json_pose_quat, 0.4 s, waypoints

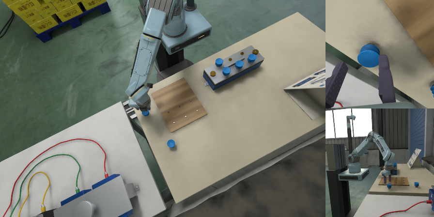R 524 -389 65, 1 0 -100, 49 87 0, 52. Base. Camera 899 -348 837, -40 3 -92, 42 90 -15
{"arm": {"position": [0.524, -0.389, 0.065], "rotation": [0.005, 0.252, 0.968, -0.001], "gripper": 0.052}, "base": [0.000, 0.000, 0.000]}

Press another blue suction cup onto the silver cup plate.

{"arm": {"position": [0.525, -0.391, 0.062], "rotation": [0.004, 0.251, 0.968, -0.001]}}
